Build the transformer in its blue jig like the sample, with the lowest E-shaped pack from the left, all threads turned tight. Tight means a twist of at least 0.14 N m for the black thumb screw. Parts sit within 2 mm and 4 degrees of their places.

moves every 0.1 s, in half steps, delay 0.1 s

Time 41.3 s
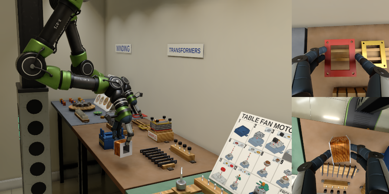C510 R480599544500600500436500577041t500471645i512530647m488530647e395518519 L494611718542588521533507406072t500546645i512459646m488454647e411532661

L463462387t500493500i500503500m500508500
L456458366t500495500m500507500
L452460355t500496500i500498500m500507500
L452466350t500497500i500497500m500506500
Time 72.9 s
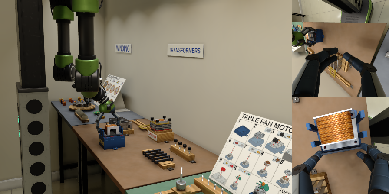C510 R456610625511597477406503466089t500447645i512556646m488549646e442535549 L413587702528577442467564569012t500516645i512486646m488486646e395535636

R503500490
R503500490
R503502490
R503502490
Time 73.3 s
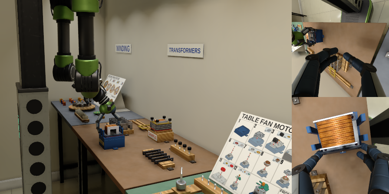C510 R456610624511597477406503466089t500447645i512556646m488549646e442535548 L413587702528577442467564569012t500516645i512486646m488486646e395535636

R503504490
hold
R501502494
hold
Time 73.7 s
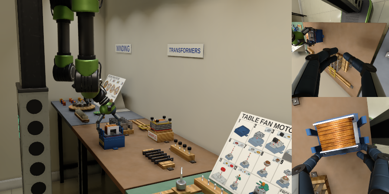C510 R457611623511597477406503466088t500447645i512556646m488549646e443535547 L413587702528577442467564569012t500516645i512486646m488486646e395535636

R502500496
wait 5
R500500496
hold
hold
R499498497t500501500i500498500
Rt500501500i500500501
Rt500498500i500502500m500502500
Rt500497500i500503500m500503500
R499496497t500495500i500504500m500505500
R498492499t500491500i500506500m500510500
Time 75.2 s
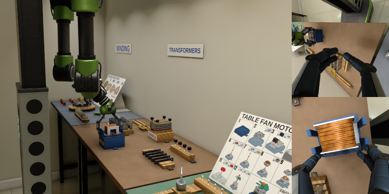C510 R457611623511597477406503466091t500446645i512558646m488551647e443535547 L413587702528577442467564569012t500516645i512486646m488486646e395535636

R497480505t500492500i500502500m500508500
R495468511500502500500t500495500i500499500
R493454519505506503500t500500501
R494446522513512506500t500505500i500495500m500496500
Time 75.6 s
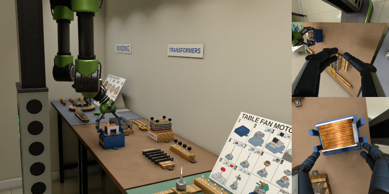C510 R457608624511597477406503466106t500437645i512562646m488559647e443535547 L413587702528577442467564569012t500516645i512486646m488486646e395535636

R499446524529528514500t500512500i500487500m500488500
R505454522545546522500t500512500i500487501m500488500
R512464521557564530500t500512500i500487500m500488500
R518472522565578536500t500512500i500487500m500488500
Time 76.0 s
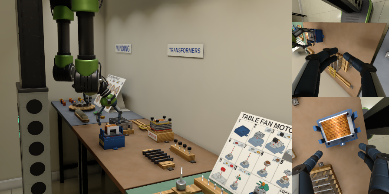C510 R456600628502599489402500480086t500447645i512551646m488550647e443535545 L413587702528577442467564569012t500516645i512486646m488486646e395535636

R520476523566588538500t500512500i500488500m500488500
R519480525562594541500t500512500i500488500m500488500
R516482526556598540500t500512500i500488500m500488500
R516484526552600540500t500512500i500488500m500488500
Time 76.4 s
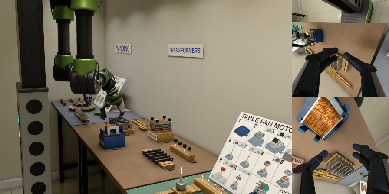C510 R459595633485595529405478523058t500461646i512537647m488536647e442535535 L413587702528577442467564569012t500516645i512486646m488486646e395535636

R516486527547604540500t500512500i500488500m500488500
R516490527542606542500t500512500i500488500m500488500
R515494529539608543500t500506500i500495500m500496500
R514500527535608543500t500509497i500493498m500493498
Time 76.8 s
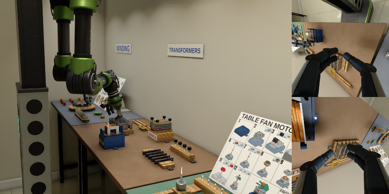C510 R461593639492578562440447560029t500476646i512522647m488522647e441534530 L413587702528577442467564569012t500516645i512486646m488486646e395535636

R514506527531610542500t500504500i500497500m500496500
R513510528528610543500t500504500i500496500m500496500
R512512530526610543500t500504499i500497499m500497499
R512512530525610545500t500517493i500486495m500487495
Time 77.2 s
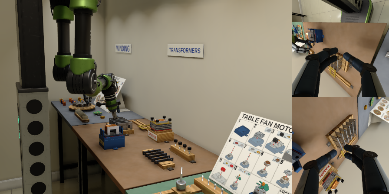C510 R464593644518566573498426568016t500483645i512517646m488517646e441534531 L413587702528577442467564569012t500516645i512486646m488486646e395535636

R511510532522610546500t500502500i500498500m500498500
R512510530519610549500t500507498i500495499m500494499
R513510533516608550500t500491504i500506503m500506503
R516510532515608552500
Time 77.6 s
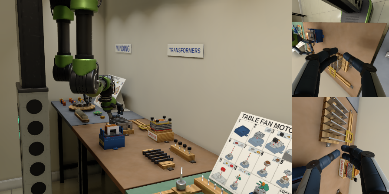C510 R467595650544565561554426540002t500491643i512510644m488510645e442535537 L413587702528577442467564569012t500516645i512486646m488486646e395535636

R516508532513608555500m500505502
R516508532512608557500
R516508532509606560500
R517508533507604563500
